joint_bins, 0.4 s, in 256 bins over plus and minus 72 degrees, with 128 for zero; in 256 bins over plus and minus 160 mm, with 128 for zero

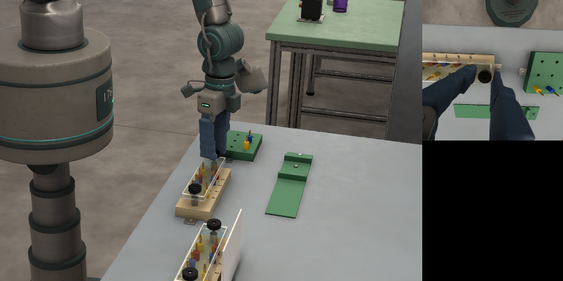R joints 28 45 112 0 22 -6, 475 -235 71, 1 0 -100, 38 93 0, 33. Torso joints 313. Camera 601 -1638 752, -9 90 -43, 99 11 3

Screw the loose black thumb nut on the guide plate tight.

129 127 131 127 126 43 92 128
